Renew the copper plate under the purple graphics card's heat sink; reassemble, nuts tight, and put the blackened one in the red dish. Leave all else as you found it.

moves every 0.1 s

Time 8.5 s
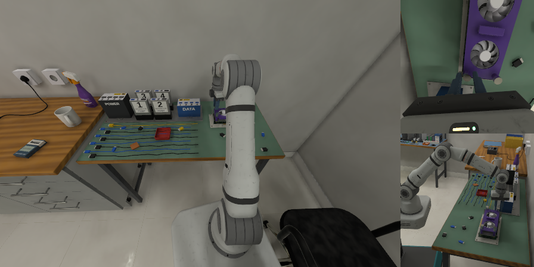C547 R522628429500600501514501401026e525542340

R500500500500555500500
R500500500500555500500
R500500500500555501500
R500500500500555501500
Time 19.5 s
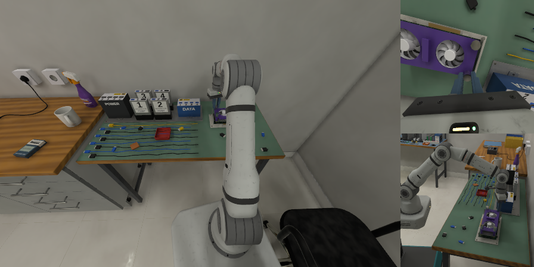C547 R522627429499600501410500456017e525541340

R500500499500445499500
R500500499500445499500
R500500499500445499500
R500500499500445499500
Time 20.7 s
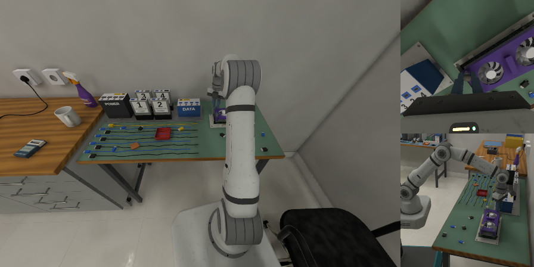C547 R522627429500600500593501463017e525542340

R500500500500475500500
hold
hold
hold
R500500500500501500510
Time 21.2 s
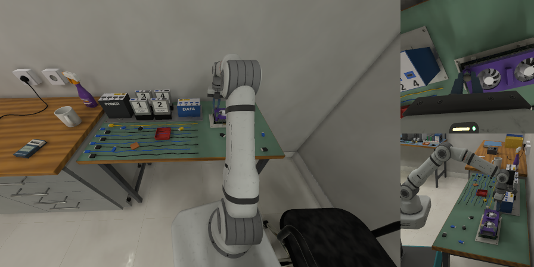C547 R522627429499600500599501485017e525542340

R500500500500505500509
R500500500500518500500
R500500500500532500500
R500500500500544500500
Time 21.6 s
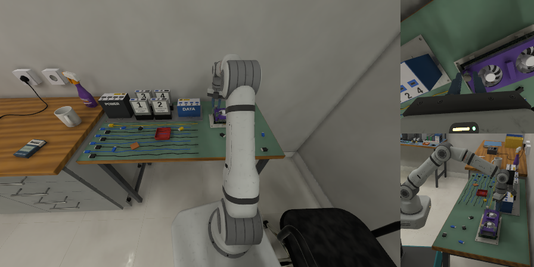C547 R522627429499600500592501462026e525542340

R500500500500551500500
R500499500500554500500
R500499499500554500500
R500499499500555500500
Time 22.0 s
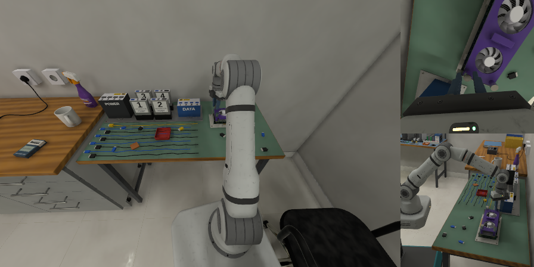C547 R522627429500600501542501409026e525542340

R500500500500555500500
R500500500500555500500
R500500500500555500500
R500500500500555500500
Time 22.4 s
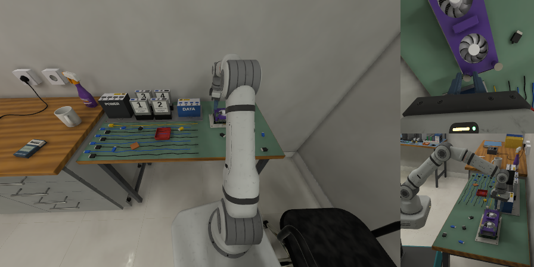C547 R522627429500600501466501406026e525541340

R500500500500555500500
R500500500500555501500
R500499499500555501500
R500499499500555500500
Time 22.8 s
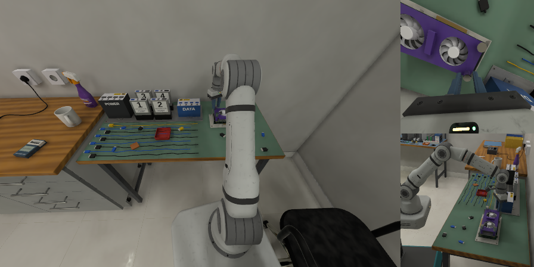C547 R522627429500600501409500458026e525541340

R500500500500555500500
R500500500500555500500
R501500500500555501500
R500500500500555501500
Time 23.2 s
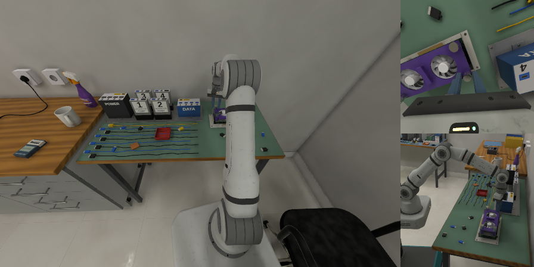C547 R522627429500600501406500534026e525541340

R500500500500555500500
R500500500500555500500
R500499500500554500500
R500499500500555501500
